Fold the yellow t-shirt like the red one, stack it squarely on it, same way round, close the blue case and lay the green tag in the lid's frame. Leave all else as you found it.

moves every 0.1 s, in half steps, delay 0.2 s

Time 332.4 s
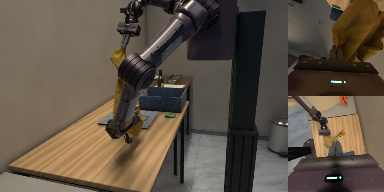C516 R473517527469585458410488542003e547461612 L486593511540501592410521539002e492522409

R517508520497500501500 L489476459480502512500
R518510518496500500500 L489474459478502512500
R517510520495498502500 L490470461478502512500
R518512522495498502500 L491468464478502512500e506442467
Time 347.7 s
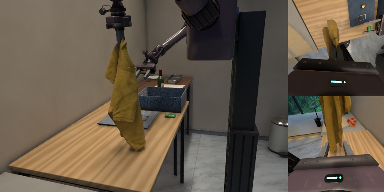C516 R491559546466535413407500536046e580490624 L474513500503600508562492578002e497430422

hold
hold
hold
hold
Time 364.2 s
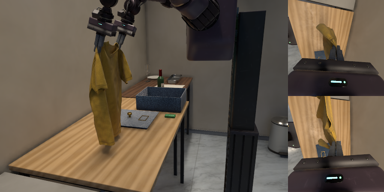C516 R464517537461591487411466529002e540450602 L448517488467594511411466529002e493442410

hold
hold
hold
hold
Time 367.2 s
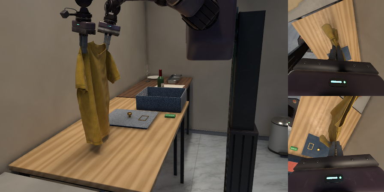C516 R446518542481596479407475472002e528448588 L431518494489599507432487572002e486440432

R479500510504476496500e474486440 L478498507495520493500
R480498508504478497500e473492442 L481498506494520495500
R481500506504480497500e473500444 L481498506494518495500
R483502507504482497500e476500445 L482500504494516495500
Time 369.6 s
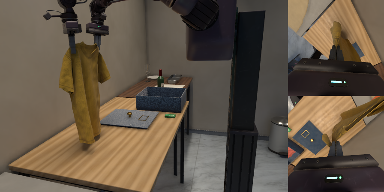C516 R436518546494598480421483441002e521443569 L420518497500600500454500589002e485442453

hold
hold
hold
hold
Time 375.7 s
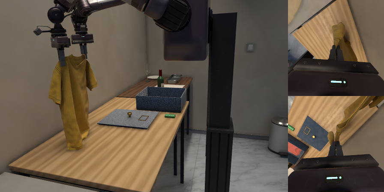C516 R418531553504600493411500454002e495448572 L406534503500600500440500580002e458448448

R550528490 L542526488
R548530489 L539528489
R544530489 L539530490
R541530489 L540530491
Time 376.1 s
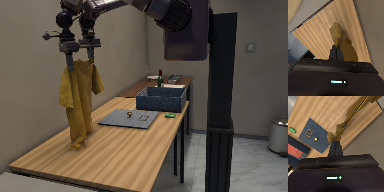C516 R428538551504600493411500454002e498447581 L415539501500600500440500580002e458449441

R541532489 L539530490e497510487
R541532489 L539532490e497510487
R543532490 L539532489e497512487
R541532489 L541532489
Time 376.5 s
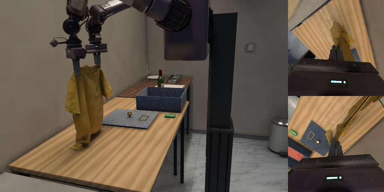C516 R437545549504600492411500454002e500449587 L423547499500600500440500580002e457452436

R541532489 L539530490
R541534489 L539532490
R541534489 L539532489
R541534489 L539532489
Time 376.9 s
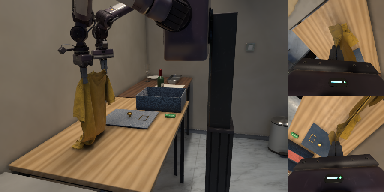C516 R445553546504600492411500454002e501452591 L431554497500600500440500580002e457455432

R541534489 L539532489
R540534491 L539534489
R539534490 L537534489
R539534490 L537532489
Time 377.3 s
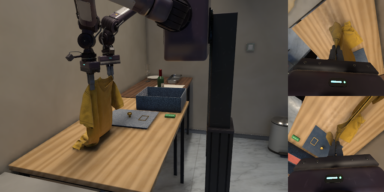C516 R454560544504600492411500454002e501455594 L439562494500600500440500580002e456458430

R537534489 L537532489
R537534489 L536532491e495512502
R537532489 L536532491e494516504
R536532491 L534530490e493530496
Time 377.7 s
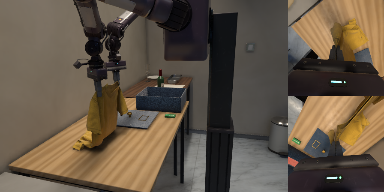C516 R462568541504600492411500454002e500459595 L446569492500600500440500580002e455462429

R536532491 L534530490e493542487
R534530490 L531530491e494546486
R534530490 L531530491e495542493
R531530491 L530528490
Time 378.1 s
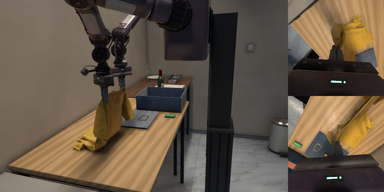C516 R469576539504600492411500454002e499463596 L453576490500600500440500580002e454470426

R530530493 L529528492
R530528493 L529528492
R529528492 L528526494
R526526493 L526524493
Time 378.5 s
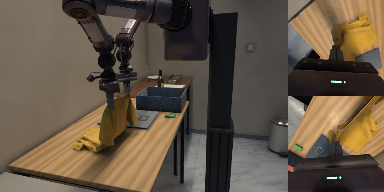C516 R475583537504600492411500454002e497467596 L460583488500600500440500580002e453475425

R526526493e496530503 L526524493e497530496
R526524493e499540511 L524524492e502540492
R523522494e501540512 L522522493
R521522495 L521520495
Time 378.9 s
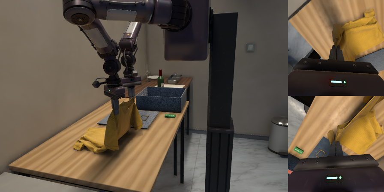C516 R481589536504600492411500454002e496474596 L465589486500600500440500580002e453481424

R521522495 L522520496
R518516496 L518514496
R510506498 L511508496
hold
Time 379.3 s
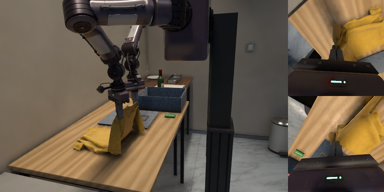C516 R485594534504600492411500454002e496479596 L469594485500600500440500580002e453485425

R504500502 L502498501
hold
hold
hold
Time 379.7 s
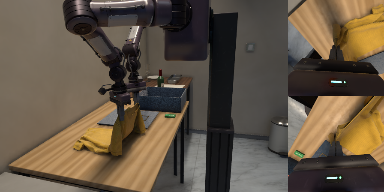C516 R485594534504600492411500454002e496479596 L469594485500600500440500580002e453485424

R502498501
R500498500
hold
hold
hold
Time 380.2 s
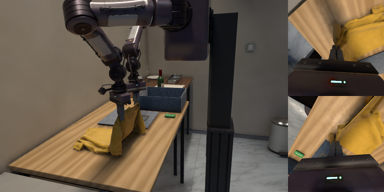C516 R485594534504600492411500454002e496479596 L469594485500600500440500580002e453485424

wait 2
R507502490502504501500 L505502494500496500500
R509506478502508501500 L511508488500494500500
R511508470502510501500 L514510485500492500500
R511508470502510501500 L513510484500492500500
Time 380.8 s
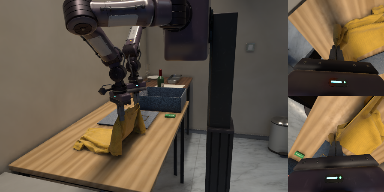C516 R486595532504600493410500457002e494480594 L470595484500600500438500578002e454485423

R513508471502512501500 L514512482500492500500
R514510469504512502500 L515512483500492500500e510518485
R514512467504512502500 L516512486500492500500e511522483
R514512467502512501500 L517512484500490500500e511520479
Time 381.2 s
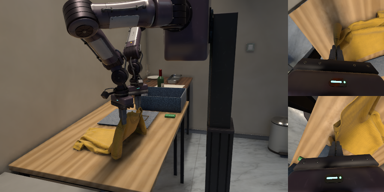C516 R488597525502600495406500465002e491484588 L473598480500600500433500575002e455488420

R514512469502512501500 L518514482499490502500e508516484
R517516471504514502500 L520516483500490500500
R520516474504516502500 L521518486500488500500
R521516477504516502500 L522518487500488500500e513524484
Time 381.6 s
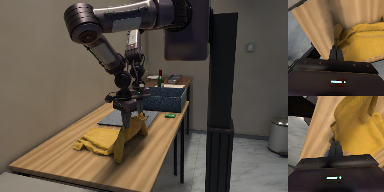C516 R491601518501600497403500474002e488489581 L476601476500600500428500569002e457492416

R521518481504514502500 L524518488500488500500e516530481
R524520483504514502500 L524520488500488500500e514526485
R526522489503518504500 L525522490501488503500
R527522491502520505500 L526522493502486505500
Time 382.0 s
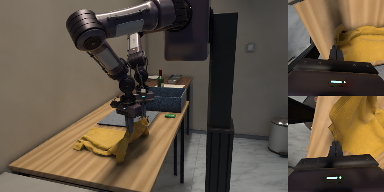C516 R495605513500600500401500485002e487495575 L481606473500600500422500563002e460497412

R528524494501520507500 L530522493504484506500
R529526492500520509500 L530524493504484506500e518526482
R529528492500520509500 L530526493504484509500e527534478
R529530492500520509500 L530528493504482509500e525532481
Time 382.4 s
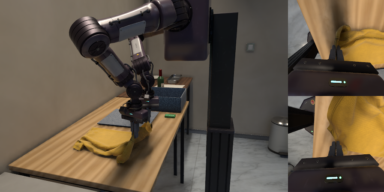C516 R501610511495600501400495501002e488502571 L487611471496600502415495553002e463503410

R527530491500520509500 L530528493505484507500e526528480
R525530495500520509500 L529528492505484507500e530526477
R523530494500520509500e518548491 L527526491504482509500e525522481
R523528494500520509500e524556497 L526524493503484508500e523520485
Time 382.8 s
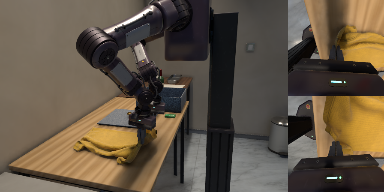C516 R506617509489599502402488516002e489510567 L493618469489599504410489542002e469509405

R521526497501520507500e523546494 L523522494504486506500e523520485
R519522498501516507500e516534490 L520520497504488506500e515516492
R519520498e514528494 L517520497e510514498
R520520501e516524504 L517518497e509514500
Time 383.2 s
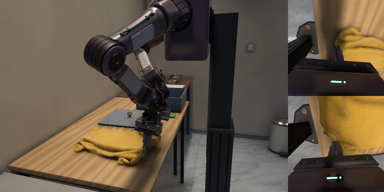C516 R511623508484599505406483529002e494520565 L497623467484599505406483531002e474514403

R520520505500502500500e517522511 L519518498e508514502
R520518510e516520513 L518516500e508514502
R520516514 L517516502e508514502
R520514514 L515514501e508514502
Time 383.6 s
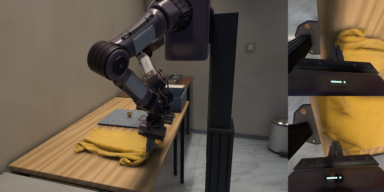C516 R514628509483598506407482531002e498526567 L501628467483598505406482531002e475517403

R518514514e508508515 L514514503e509514500
R518514518e513512522 L514514503e511514501
R517512520e513510522 L512512504
R516510517e513510522 L512510504
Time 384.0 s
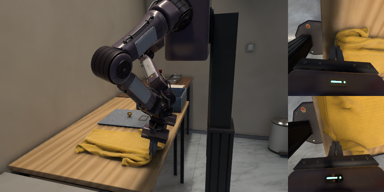C516 R518631512483598506406482531002e500528570 L504631467483598505406483531002e477521404

R516510517e513508522 L512508504
R513508518e512506522 L509508505
R512508517e512506522 L507508504
R511506514e512506522 L507506504500498500500
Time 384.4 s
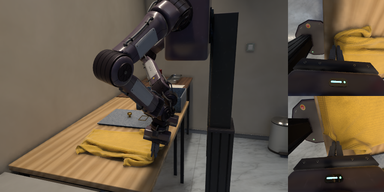C516 R521633516483598505406482531002e503530575 L505633468483598505406482531002e478523406

R507502508 L505504503
hold
R502500501
hold
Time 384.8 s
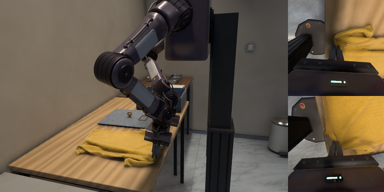C516 R522634518483598505407482531002e504531577 L506634468483598505406483530002e478524406

hold
hold
R504500502500500500528 L502498501500500500528
hold
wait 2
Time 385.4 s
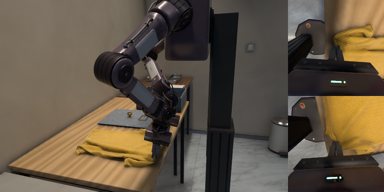C516 R522634518483598505406483531002e504531577 L506634468483598505406483530002e478524406

hold
hold
hold
hold
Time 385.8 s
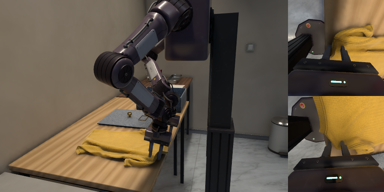C516 R522635518483598506406483531030e504531577 L506634468483598505406483530030e478524406

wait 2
R502494501e504502509 L504496500
R504490500e511506514 L507490499
R505488498e512508515 L507488499
R506488501e513508513 L506488501
R506486501e508504511 L504486500
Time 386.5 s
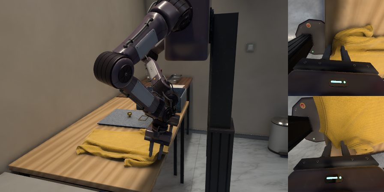C516 R522633517483598505406483531030e506532579 L507633468484599505406483530030e478523406

R504486500 L505486498
R503486499 L505486498
R504486500 L504486500
R506486501 L504486500
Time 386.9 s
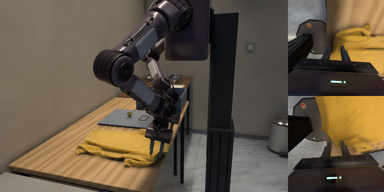C516 R523630517483598505407483531030e508533581 L507630468483598505406483530030e478522404

R504486500 L504484502
R503484499 L504484502
R504484500 L504484500
R504484502 L504482500
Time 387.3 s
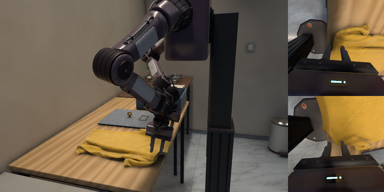C516 R524627517483598505406483531030e508533581 L508627468484598505406483530030e478520403

R502484501 L502482501
R504484502 L502482501
R504482502500502500500 L502482501
R502482501498514499500 L502482501
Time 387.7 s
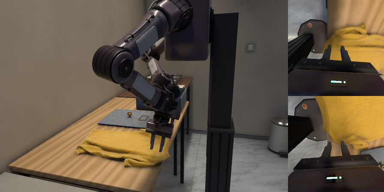C516 R524624517483598505406483531030e509533582 L508623468484598505406483530030e478518401

R503482504496526498500e506502505 L502482501499500497500
R502482505496530498500e503500504 L499480497
R501482507496530498500e496494503 L496478496500500496500
R499480511496532498500e488486501 L491478495498500495500
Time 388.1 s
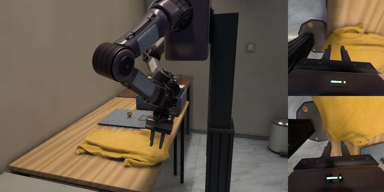C516 R524620518485599506411484543030e510534583 L507620468485599505406484530030e480516398

R498478513496534498500e481480502 L489478495
R499480515496534498500e480476503 L486478493497500496500
R499480515496532498500e481472506 L484478492
R498480517496532498500e481470511 L484478492499500497500
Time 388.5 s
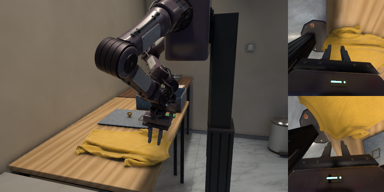C516 R523615520488599506425487564030e506530584 L505615466488599504406487530030e482513395

R497478519496534498500e482468513 L480476490497500496500
R496478521496536498500e483464516 L479476489497500496500
R495478522496536498500e486462520 L476476490497500496500
R497480523497534496500e486460522 L475476492498500495500
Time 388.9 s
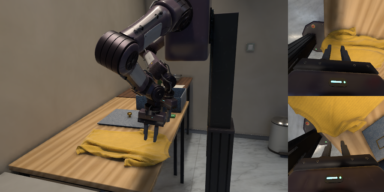C516 R522611523491599506443490582030e502523587 L500610464490599503405490530030e483509392

R497480523497534496500e488460523 L475476492
R495480522496534498500e500470531 L473478491499500497500
R496480521496532498500e511480537 L478480491497500496500
R498488513496520498500 L487486495499500497500
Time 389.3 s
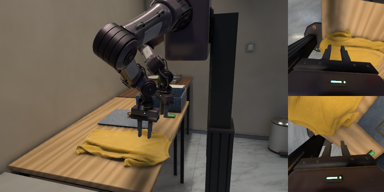C516 R521606528495600505467493594030e501515592 L494605462493600502405493531030e482505391

R502496505
hold
hold
R497492510498516499500 L488490496498500499500
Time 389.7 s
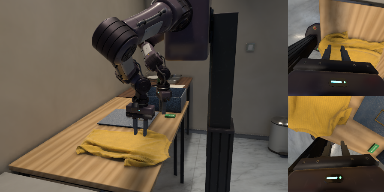C516 R520604530497600504479496598030e502514595 L491602461495600502405495531030e482504390

R495484520496532498500 L476482495499500497500
R495482524496536498500e511472532 L475480496497500496500
R495484522496534498500e503462526 L477480497497500496500
R495484520496534498500e510468530 L475482496498500495500
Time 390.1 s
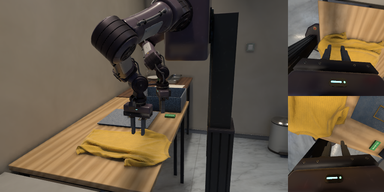C516 R519602533498600503494497600030e505510601 L488600460497600501405496531030e482502390

R495484518496536498500 L477482497
R495484518496538498500 L479484498
R495486518498538499500 L481484502
R494486517500538500500 L480484503
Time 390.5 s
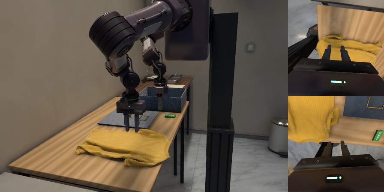C516 R517599537500600500521500598030e508505607 L482596460499600500405499531030e481500390

R494486517500538500500 L479486503
R494488517500538500500 L479488501
R492488516500536500500 L479486503
R494488517500536500500 L480486503
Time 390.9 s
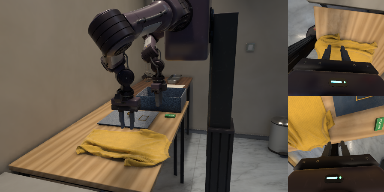C516 R516596541500600500549500587030e512504612 L477593460499600500405499531030e480499390

R494488517500538500500 L480488503
R495488515502536501500 L480488503
R495490515502534501500 L480488503
R495490515500534500500e512486513 L481488502
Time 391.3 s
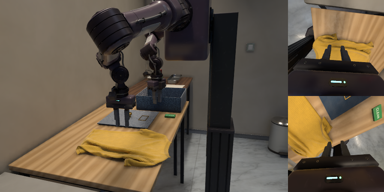C516 R514593544500600500572500570030e516502615 L472591460499600500405499531030e479498391

R495490515500534500500e504474511 L481488502
R494490512500534500500e498470508 L480490503
R493490514500534500500e506478510 L480490503
R493490514500532500500 L482490504
